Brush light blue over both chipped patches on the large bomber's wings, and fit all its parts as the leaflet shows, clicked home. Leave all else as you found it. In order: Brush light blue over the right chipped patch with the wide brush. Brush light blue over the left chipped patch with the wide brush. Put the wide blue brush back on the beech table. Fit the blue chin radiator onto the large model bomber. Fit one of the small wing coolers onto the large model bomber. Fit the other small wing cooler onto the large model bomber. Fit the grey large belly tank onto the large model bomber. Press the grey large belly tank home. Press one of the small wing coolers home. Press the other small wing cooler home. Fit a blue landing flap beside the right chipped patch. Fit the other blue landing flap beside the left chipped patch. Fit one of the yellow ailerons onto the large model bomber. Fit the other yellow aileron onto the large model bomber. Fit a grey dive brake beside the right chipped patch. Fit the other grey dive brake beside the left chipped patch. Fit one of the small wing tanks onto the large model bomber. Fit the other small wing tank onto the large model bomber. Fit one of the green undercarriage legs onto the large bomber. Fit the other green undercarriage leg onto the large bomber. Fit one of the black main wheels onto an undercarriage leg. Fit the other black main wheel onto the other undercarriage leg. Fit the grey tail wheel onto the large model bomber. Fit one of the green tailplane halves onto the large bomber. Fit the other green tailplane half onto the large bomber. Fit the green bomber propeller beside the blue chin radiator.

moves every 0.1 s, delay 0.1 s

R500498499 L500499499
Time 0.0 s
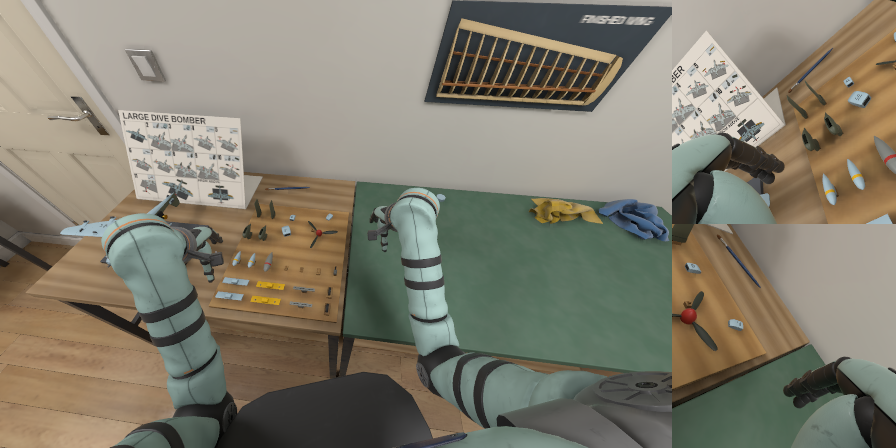C548 R530621350500600500482500598081t513490603i518589604m503589605e550621271 L434609321500600500519500402081t513510603i518411604m503410605e450619252

L500498499e488502499
Le469503498
Le456503497
Le450499497
Le447495498
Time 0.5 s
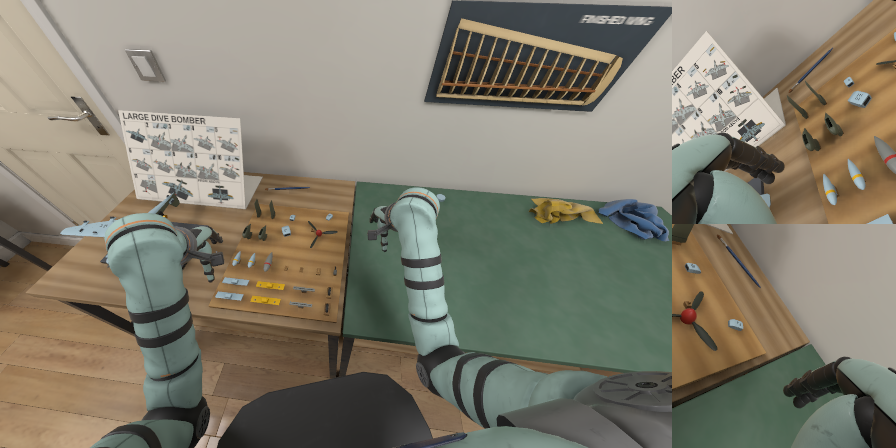C548 R530621350500600500482500598081t513490603i518589604m503589605e550621271 L434609321499600500519500402081t513510603i518411604m503410605e438620251

Le445489499
Le443483500
Le443476500
Le444470502
L501498499e447464503
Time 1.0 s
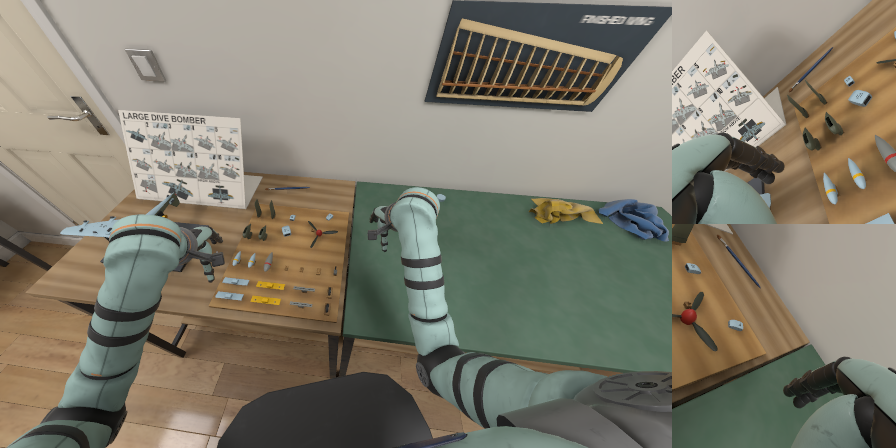C548 R530621350500600500482500598081t513490603i518589604m503589605e550621271 L434609321499600500519500402081t513510603i518411604m503410605e409613251

Le452459505
L497497498500499499500e461461502
L488495494500496499500e474475495
R501499499 L479492489500493499500
L470490484500490499500
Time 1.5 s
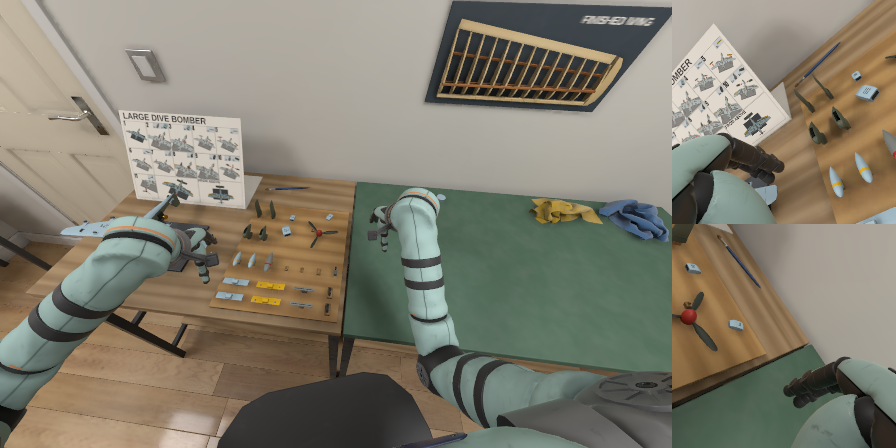C548 R530621350500600500482500598081t513490603i518589604m503589605e550621271 L430608320500600500523500403081t513510603i518411604m503410605e387595251

L462488481500487500500
L458487479500485500500
L456487477500484500500e481483469
L457488475500483501500e483482467
L458489474499483501500e485480466
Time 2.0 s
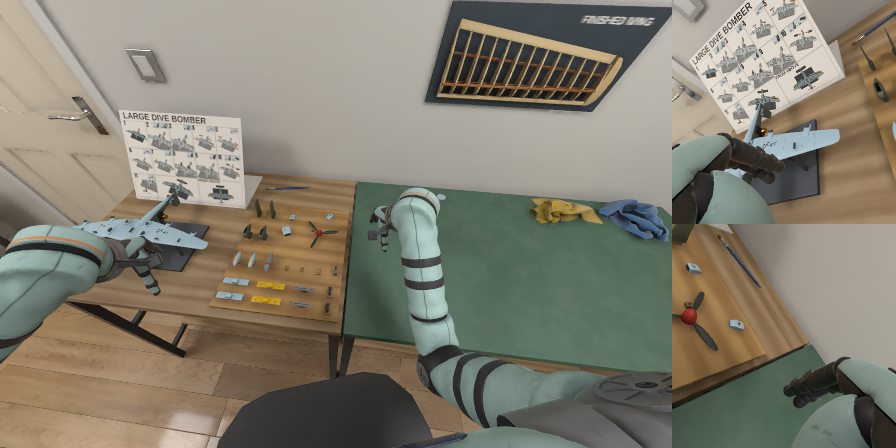C548 R530621350500600500482500598081t513490603i518589604m503589605e551621271 L408602309501600500548500412081t513510603i518411604m503410605e376587236

L459489473499484501500e487480464
L461490471500485501500e491482462
L462491468500485501500e495486460
L463492465499485501500e499490459
L465494462499484501500e503494459
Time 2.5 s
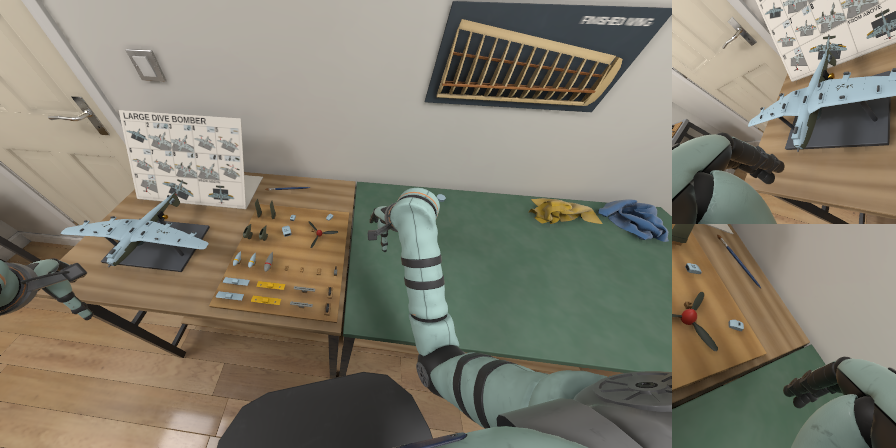C548 R530621350500600500482500598081t513490603i518589604m503589605e551621271 L386598293501600501571500430081t513510603i518411604m503410605e370577215

L468496459499484501500e508499459
L472498456499484501500e512504459
L476499455499484501500e515507459
L479501454499485501500
L481502454499484501500
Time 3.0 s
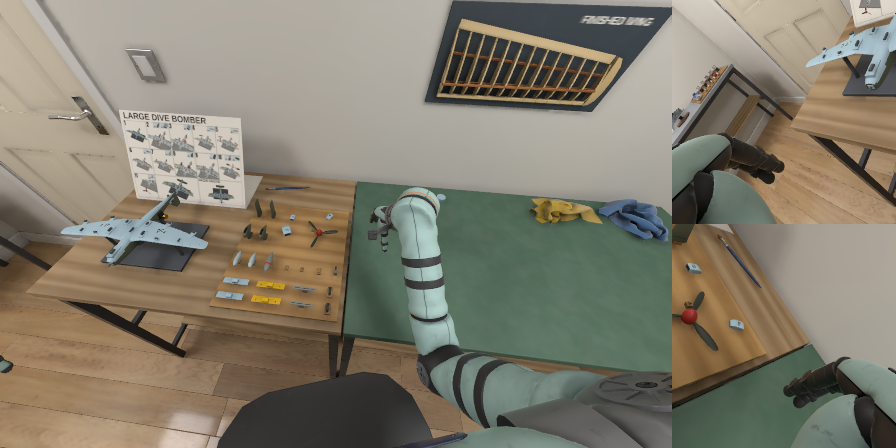C548 R530621350500600500482500598081t513490603i518589604m503589605e551621272 L371597271501600501588500453081t513510603i518411604m503410605e376578193

L484503454499482501500
L487504454499482500500e523504468
L488505453499482500500e527507469
L489505453499482501500e528505470
L491506454499483501500e529505474
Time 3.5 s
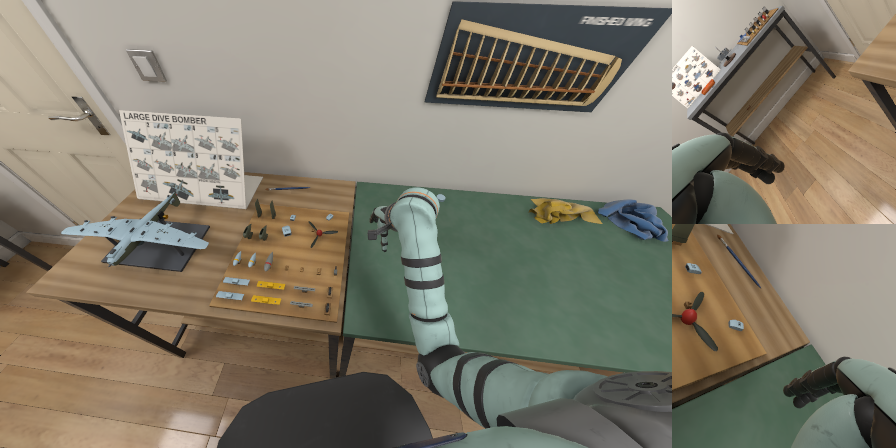C548 R530621350500600500482500598081t513490603i518589604m503589605e551621272 L362600246501600501599499483081t513510603i518411604m503410605e389582174

L493505460499486500500e527507478
L495503470499490500500
L497502480499493500500
L499501490
hold
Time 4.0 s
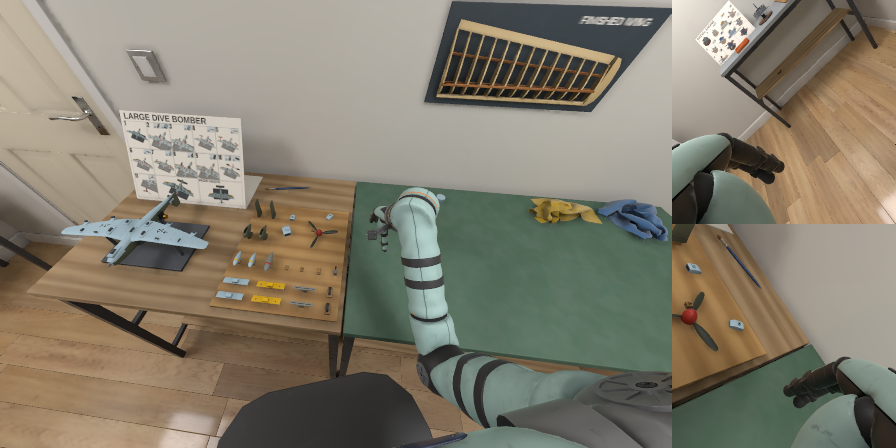C548 R530621350500600500482500598081t513490603i518589604m503589605e551621272 L359602230501600500600499503081t513510603i518411604m503410605e401584164

hold
hold
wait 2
L502497500
L502496500
hold
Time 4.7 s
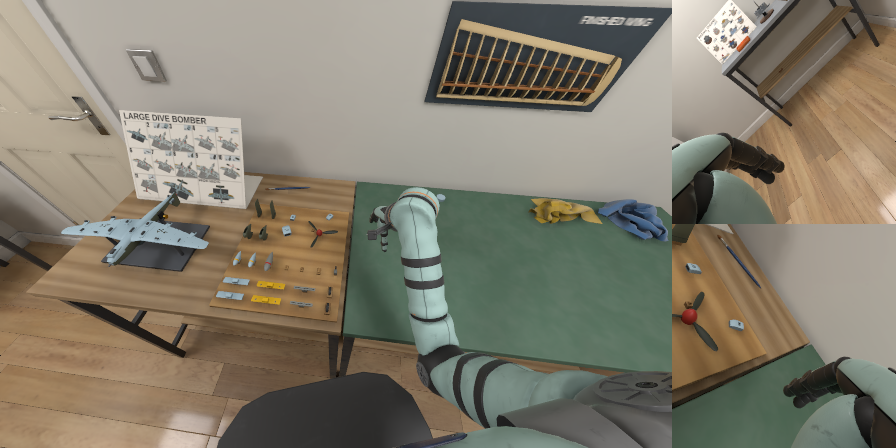C548 R530621350500600500482500598081t513490603i518589604m503589605e551621272 L359602230501600500600499503081t513510603i518411604m503410605e402584163

hold
hold
R499497501501499500500
R494491505503496500500e507498507
R486483511506490501500e516495516
R479475515509484501500e526490525
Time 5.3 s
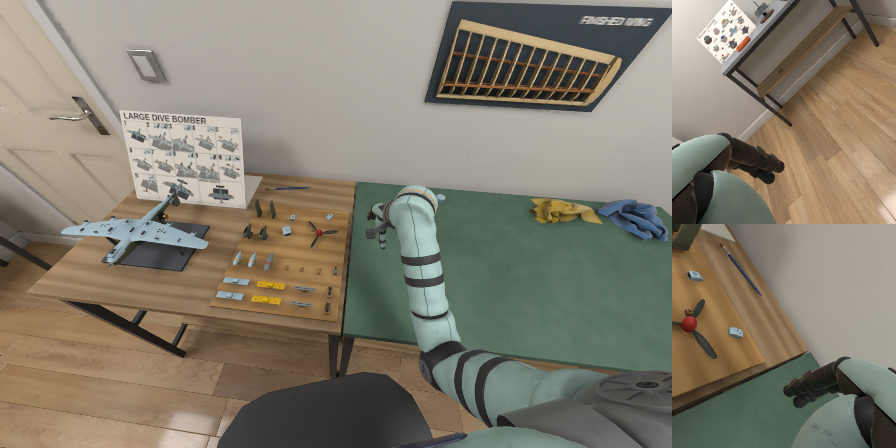C548 R528618352500600503477497597081t513490603i518589604m503589605e552620273 L359602230501600500600499503081t513510603i518411604m503410605e401584163

R473471516511479500500e535483532
R470470513510476500500e542474538
R472473508507474499500e547465541
R480478504504475497500e550455540
R493484501499478497500e552447535
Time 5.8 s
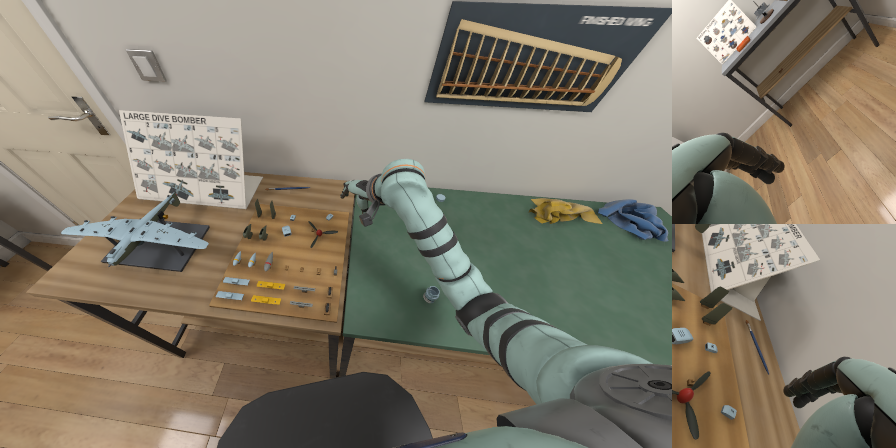C548 R512604359498598519439484578081t513490603i518589604m503589605e571609292 L359602230501600500600499503081t513510603i518411604m503410605e401584163

R507488501495483497500e551440528
R521490502493490497500e548438519
R530489504491496498500e543439510
R534488505491501500500e536443503
R534486506492504501500e529452497
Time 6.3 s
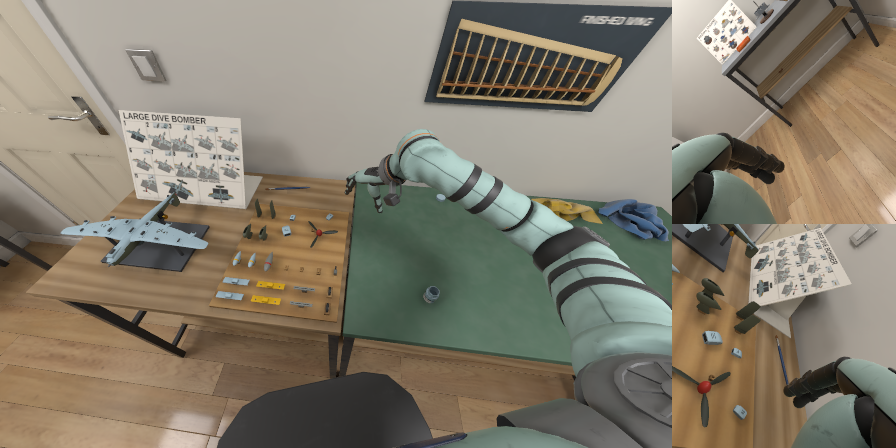C548 R520599360502600508424496565081t513490603i518589604m503589605e596577305 L359602230501600500600499503081t513510603i518411604m503410605e401584163

R530487505494505501500e521463495
R521490503496504502500e514475495
R512493502497503501500e507487497
Re502495499
R500498499500500500500
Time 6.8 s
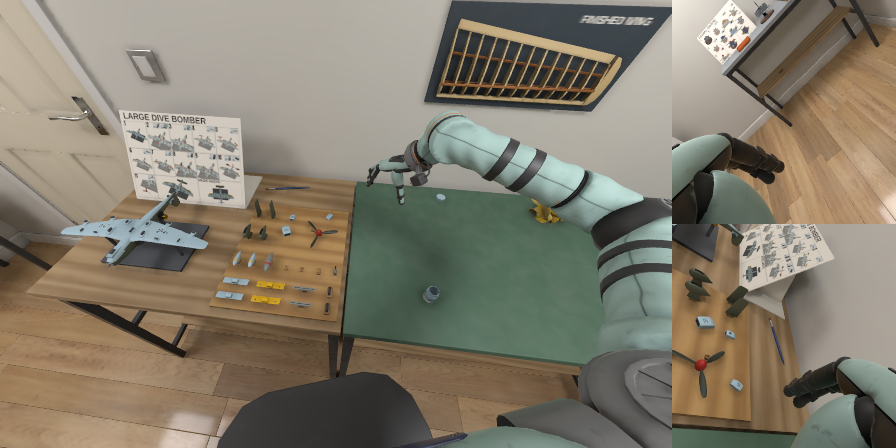C548 R531595362500600500429500570081t513490603i518589604m503589605e606560303 L359601230501600500600499503081t513510603i518411604m503410605e401584163

hold
hold
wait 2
R501497499
R501497498
hold
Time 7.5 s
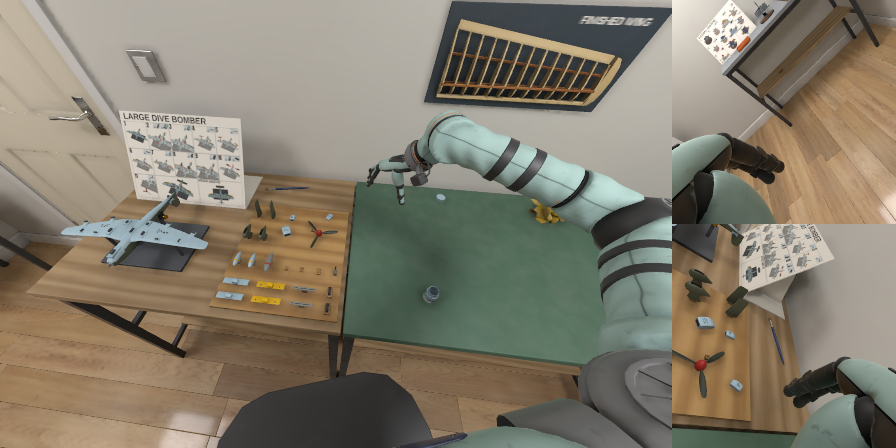C548 R531594362500600500429500570081t513490603i518589604m503589605e606560303 L359602230501600500600499503081t513510603i518411604m503410605e401584163

hold
hold
B501504498
B502513494
B504523489
B507533484
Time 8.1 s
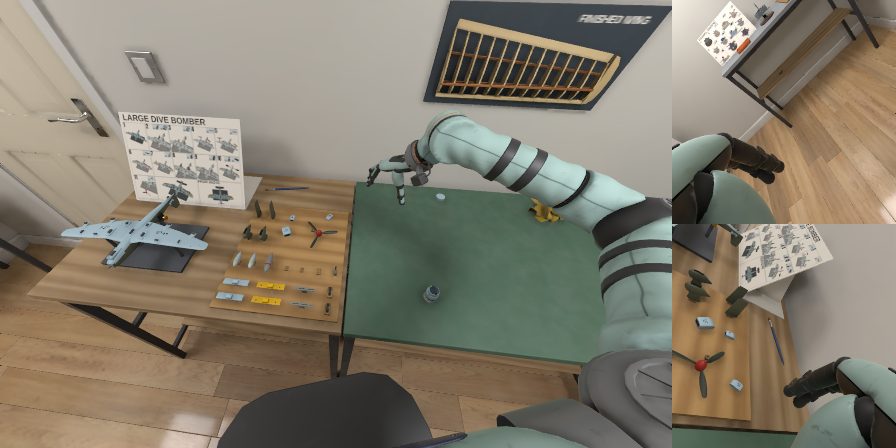C548 R531595362499600500429500570081t513490603i518589604m503589605e605560303 L358601230500600500600500503081t513510603i518411604m503410605e399584163

B509542479
B511551476
B512557473
B513561470
B514563469
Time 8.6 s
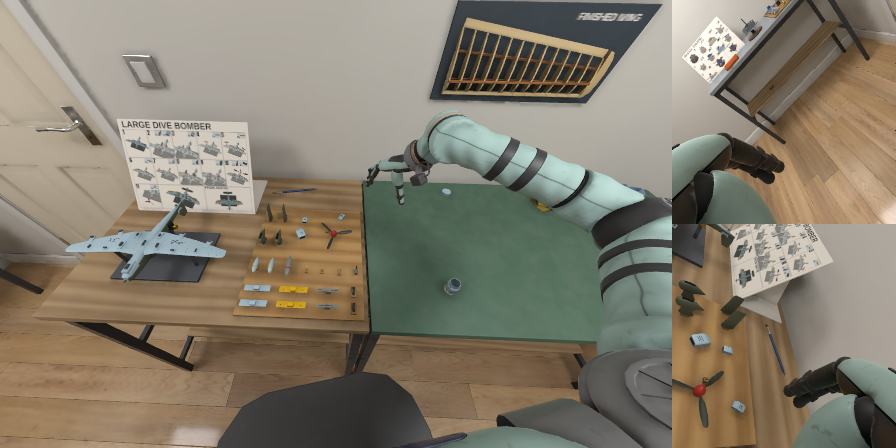C548 R531594362500600500429500570081t513490603i518589604m503589605e606560303 L359602230501600500600499503081t513510603i518411604m503410605e401584163

B514565469
B514564469
B514561470
B512557472
B511552475
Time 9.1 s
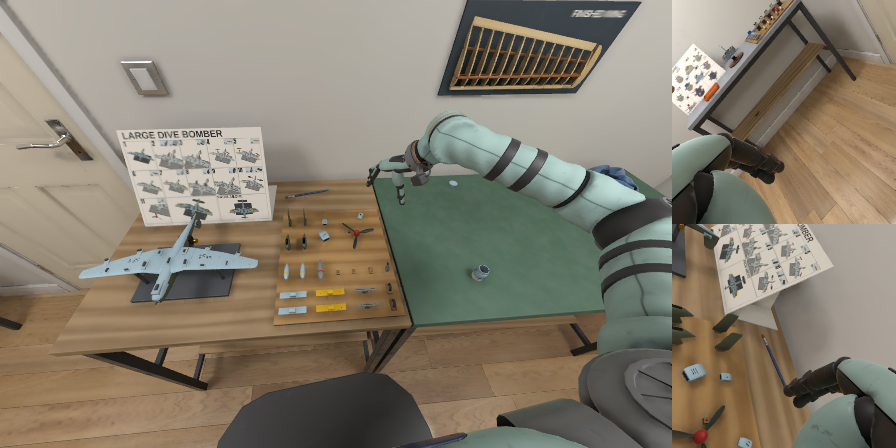C548 R532594362500600500429500570081t513490603i518589604m503589605e607560303 L359602230501600500600499503081t513510603i518411604m503410605e402584163

L504497499 B509545478
B507536483
B505525488
B503515492
hold
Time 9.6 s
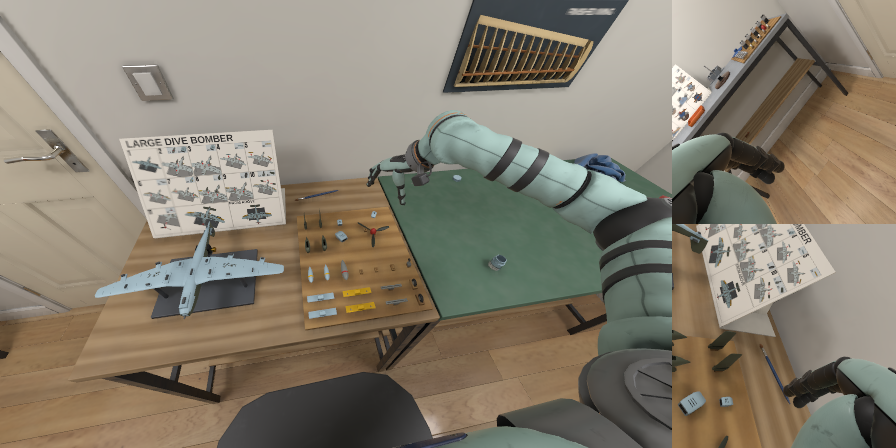C548 R532594362500600500429500570081t513490603i518589604m503589605e609560303 L360602230501600500600499503081t513510603i518411604m503410605e403584163

hold
hold
hold
hold
hold
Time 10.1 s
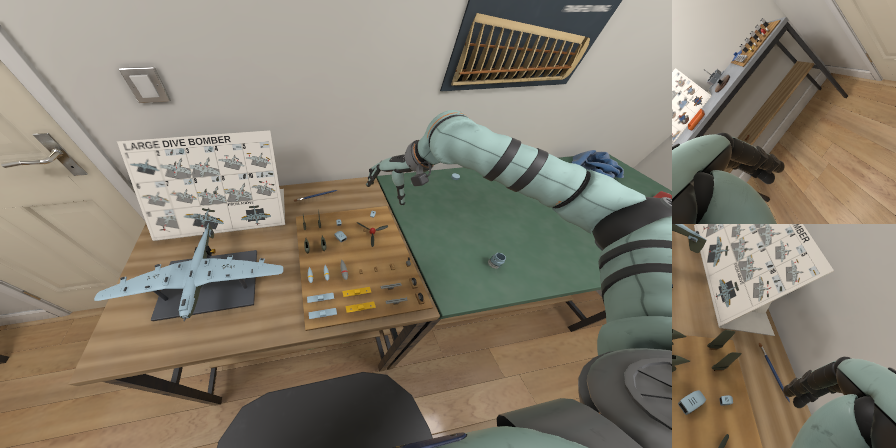C548 R531595362500600500429500570081t513490603i518589604m503589605e606560303 L359601230500600500600500503081t513510603i518411604m503410605e400584163

hold
hold
hold
hold
L500500499e499496498
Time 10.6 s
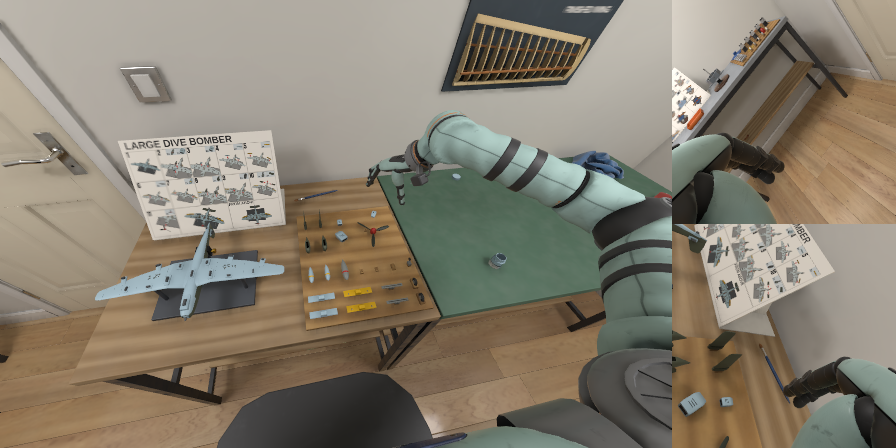C548 R531594362500600500429500570081t513490603i518589604m503589605e607560303 L359602230501600500600499503081t513510603i518411604m503410605e401584163

R500498499 L500502499e498491495
R500497499e501502501 L500504499e498490494
Re501503502 L500506499e498493495
Re501504502 L501508499e499496496
Re501505503 L501510500e499498497
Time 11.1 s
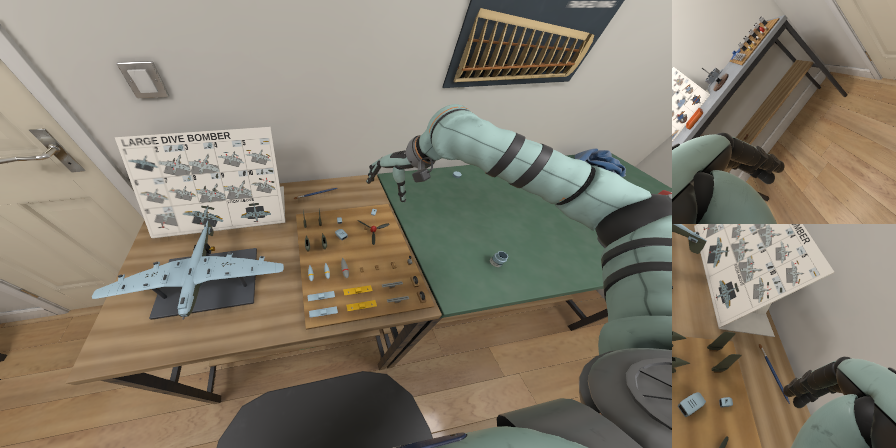C549 R531592361500600500429500570081t513490603i518589604m503589605e607558302 L359602229501600500600499503081t513510603i518411604m503410605e401578160

Re501505503 L500511500e500500497
Re501507504 L500513499500500500500e501501497
R500496499e501507504 L500514499e501496496
Re501508504 L500516499e499485495
Re501508504 L501517499e498472495
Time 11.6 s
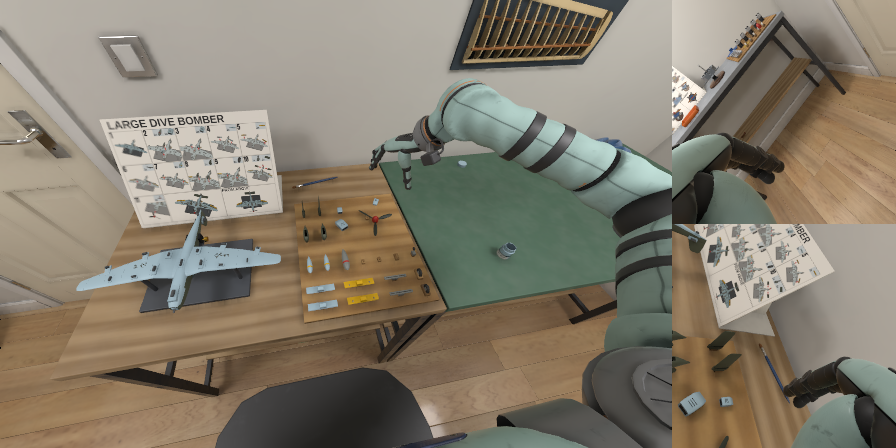C550 R532583357500600500429500570081t513490603i518589604m503589605e608553300 L360601225501600500600499503081t513510603i518411604m503410605e401569154

Re501508504 L501518499e499476498
R501497499e501508505 L500519499500500500500e501494501
Re501508505 L499521500499500499500e501510504
Re501509505 L499521501498500499500e500516506
Re500510506 L500522502497500500500e499516507
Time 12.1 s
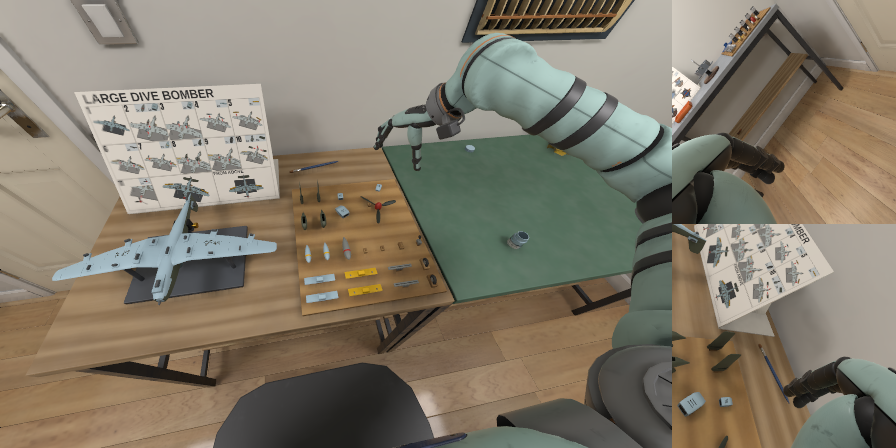C553 R533572352500600500429500570081t513490603i518589604m503589605e610547298 L360601221501600498600499503081t513510603i518411604m503410605e402552149

Re500511506 L500524502497500500500e498517508
Re499511506 L500523502497500499500e498516508
Re499510506 L500522502497500499500e498515508
Re499512507 L500524502497500500500e498516509
Re498513507 L500525502497500500500e498517509
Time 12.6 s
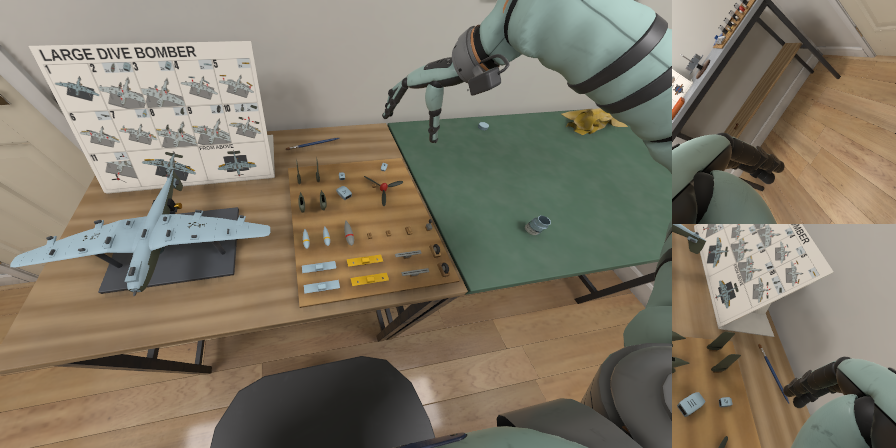C556 R535558345500600500429500570081t513490603i518589604m503589605e611539293 L361601215502600493600498503081t513510603i518411604m503410605e402547146

Re498513507 L500522502497500499500e498516509
Re498512507 L500521501497500499500e498515509
Re497512508 L500522501496500499500e497515510
R500499499e497513509 L500522502496500500500e498515510
Re496516510 L500521502497500500500e500515510
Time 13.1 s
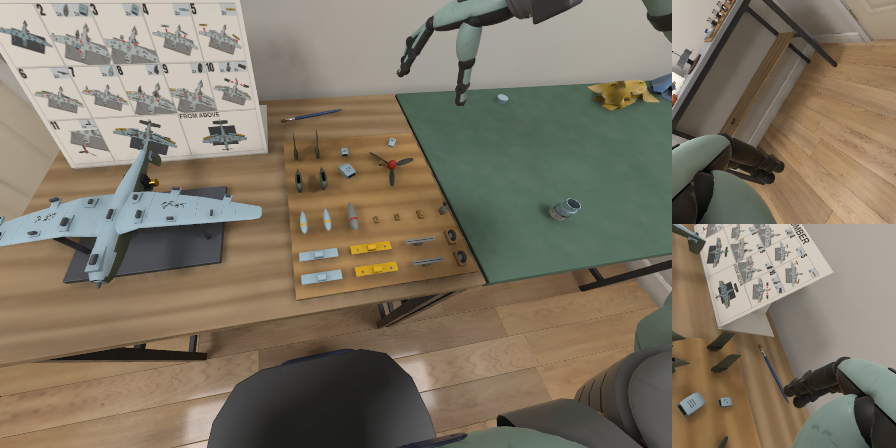C560 R537543337500600500429500571081t513490603i518589604m503589605e612531289 L363600209504599486600497503081t513510603i518411604m503410605e402541144

R501499499e496515510 L500518501498500499500e501514508
Re497511508 L500515501498500499500e500511508
R500499498e497508506 L500513500498500500500e498509508
Re497508506 L500512500498500500500e497508507
L500509500498500500500e496506505
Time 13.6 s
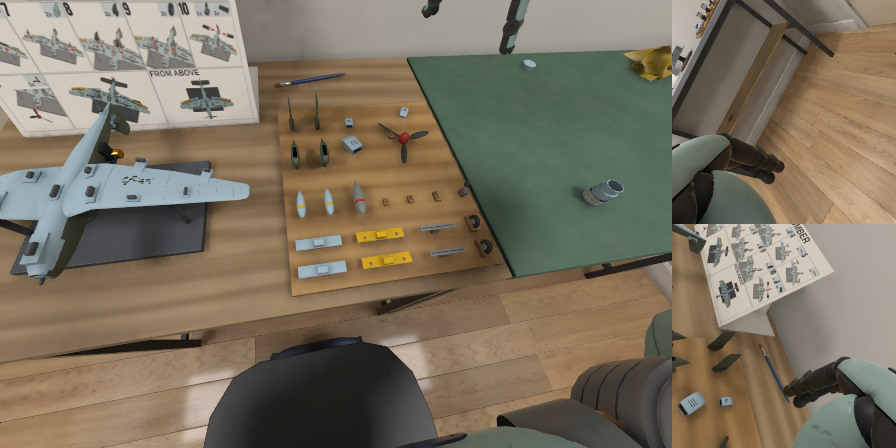C564 R538530329500600500430500571081t513490603i518589604m503589605e612523285 L364596203504598481600496502081t513510603i518411604m503410605e404534140

L500507500e497505504
R501500499 L500504499
hold
hold
hold
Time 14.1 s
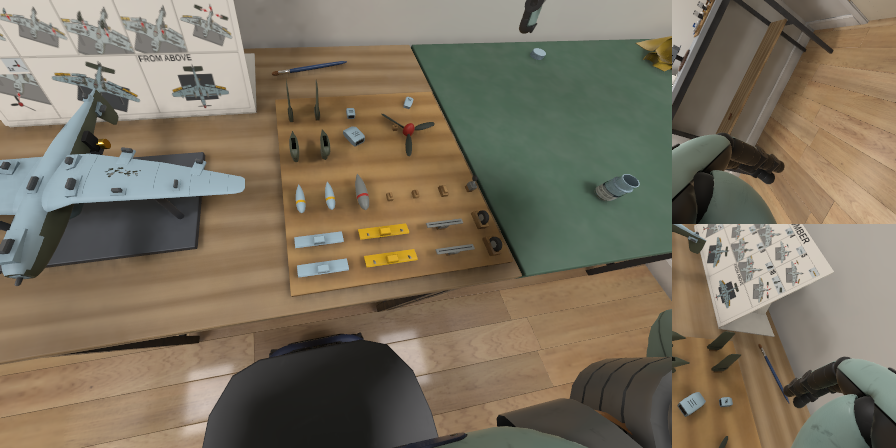C565 R539526327500600500430500571081t513490603i518589604m503589605e612521284 L364596201504598479600496502081t513510603i518411604m503410605e404533140

R500500500
hold
hold
Re503491493
Re505482487
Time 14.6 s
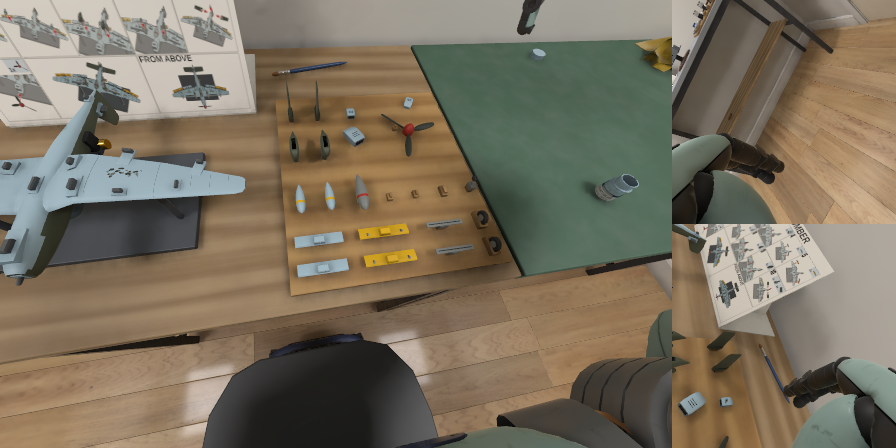C565 R539526327500600500430500571081t513490603i518589604m503589605e611522284 L364596201504598479600496502081t513510603i518411604m503410605e404533140

Re503480487
Re503482487
Re502484489
Re501485490
Re500485490
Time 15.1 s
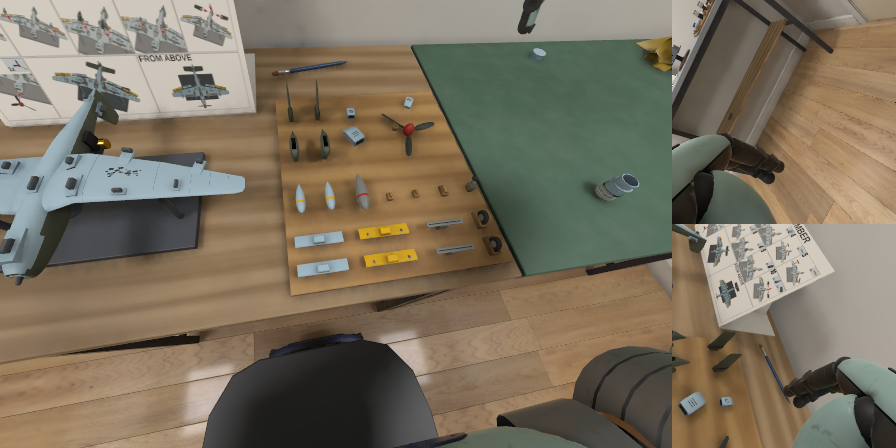C565 R539526327500600500430500571081t513490603i518589604m503589605e614512277 L364596201504598479600496502081t513510603i518411604m503410605e404533140

Re499486491
Re499487491
Re499487491
hold
hold
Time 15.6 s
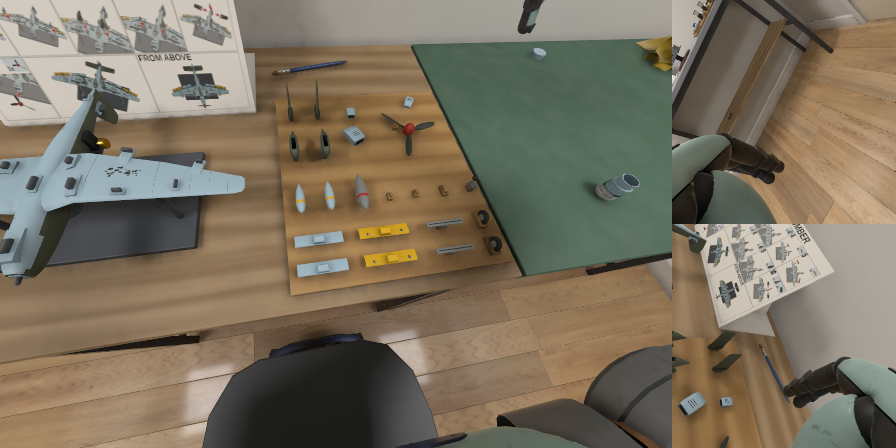C565 R539526327500600500430500571081t513490603i518589604m503589605e614504271 L364596201504598479600496502081t513510603i518411604m503410605e404533140

hold
hold
hold
Ri499500500m500492500
Ri497500500m500471494
Ri496500500m501453476
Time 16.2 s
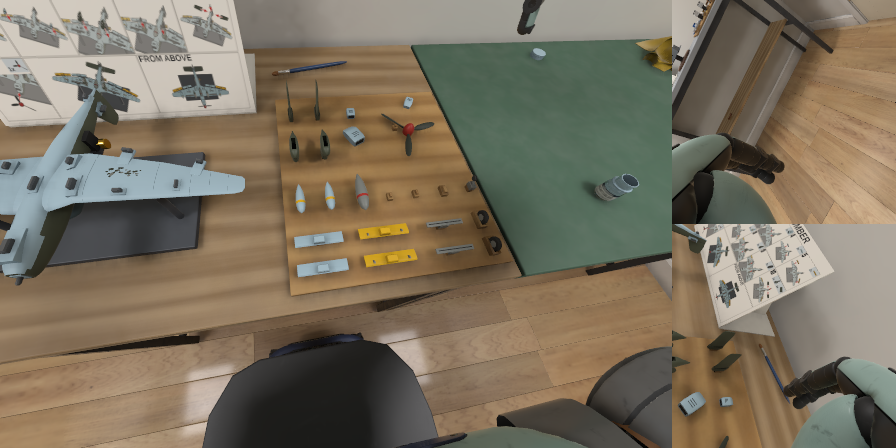C565 R539526327500600500430500571081t513490603i517589604m503586605e614503271 L364596201504598479600496502081t513510603i518411604m503410605e404533140

Ri496500500m502457463
Rm502474466
hold
hold
Rm500500495
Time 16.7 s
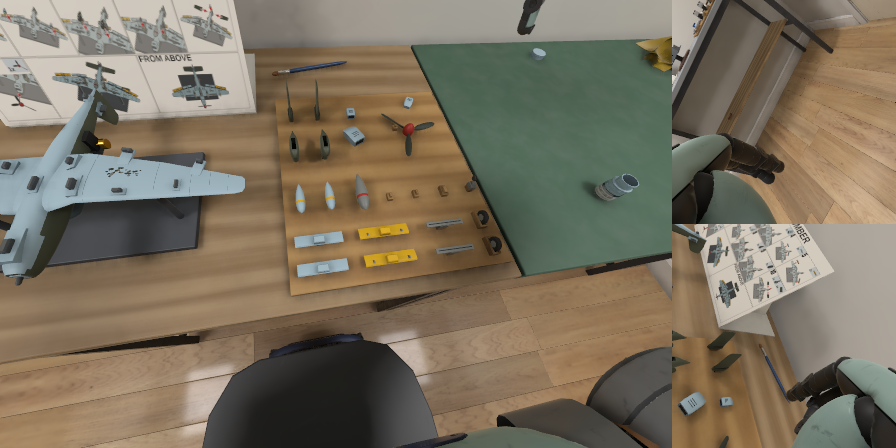C565 R539526327500600500430500571060t513489603i513588604m505537567e614503271 L364596201504598479600496502081t513510603i518411604m503410605e404533140

R499500501t500503501i500496501
R494504508499502501500t500508501i500491498
R487508516499504502500t500511497i500488493
R481513524499505503500t500511493i500490490e483495517
R477517529498506504500t500510489i500498493
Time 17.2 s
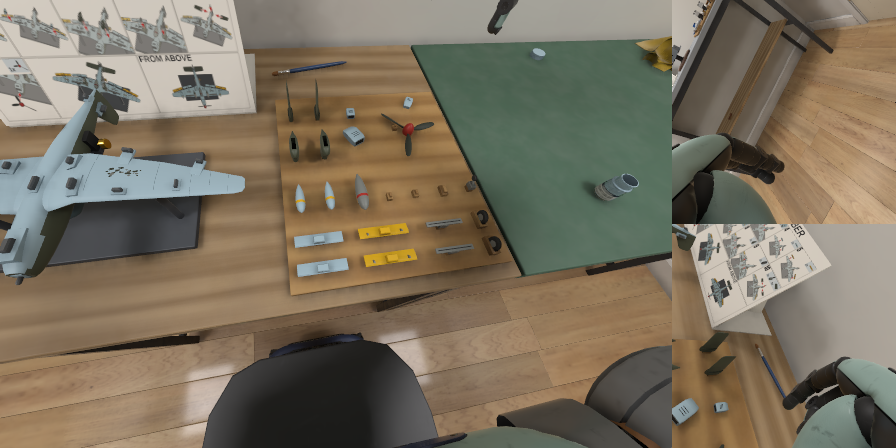C565 R534529332498600498432500574045t513499604i513575602m505537563e611503274 L364596201504598479600496502081t513510603i518411604m503410605e403533140

R474518532498507505500t500503494i500498494
R472519535498508505500t500503496i500499499
R471520536499508505500t500506500i500492498m500500499
R472520535499508505500t500502498i500499500m500499500
R472520535499508505500t500505500i500495499m500500499
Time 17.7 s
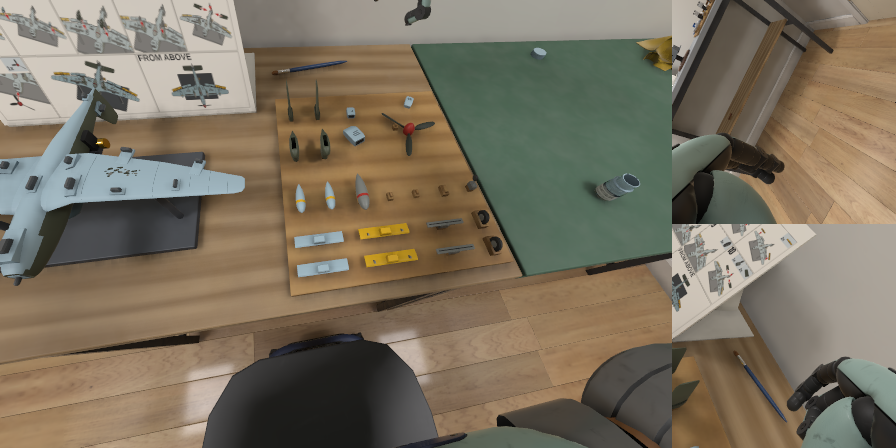C565 R519540351490599494443499582033t513508595i513570595m505537562e597502287 L364596201504598479600496502081t513510603i518411604m503410605e404532140

R472520535499508506500t500508499i501493499m500500497e466509523
R472521535500508506500t500509499i501491498m500500497
R472520535500508505500t500495499i500505499m501500500
R472520536500508505500t500493499i499508500m500500503
R473521535500508506500t500492499m500500503
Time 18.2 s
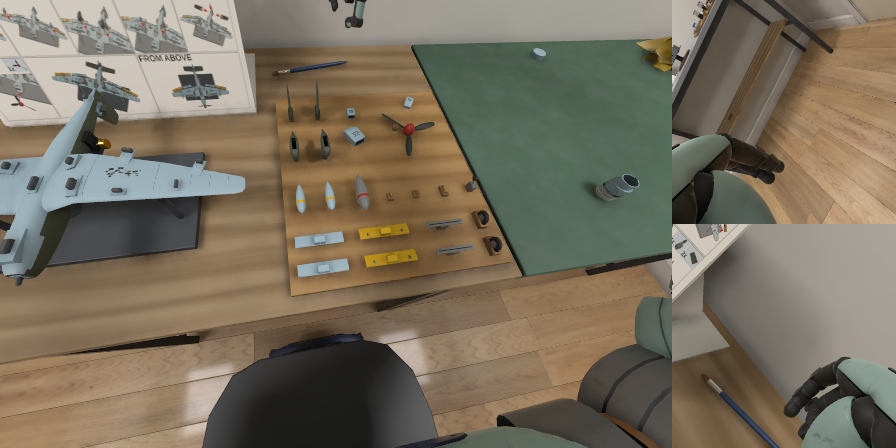C565 R503552371480598492455498589026t513512594i514566594m505537560e578508300 L364596201504598479600496502081t513510603i518411604m503410605e404533140

R474523533500508506500
R478525528500507505500
R485528519501505503500
R491529511502503502500
R497524505
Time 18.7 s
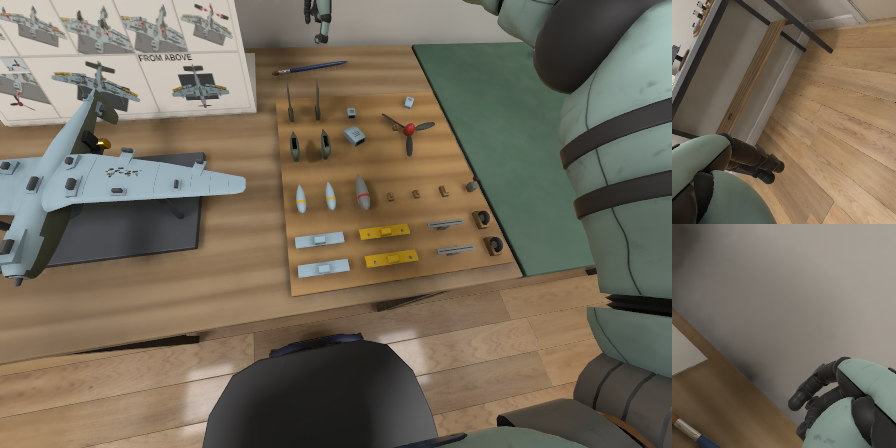C565 R492566385472596494466496594034t513507593i513571594m505537563e558522307 L364596201504598479600496502081t513510603i518411604m503410605e404533139

R500518501e495509501
hold
R501501498
hold
hold
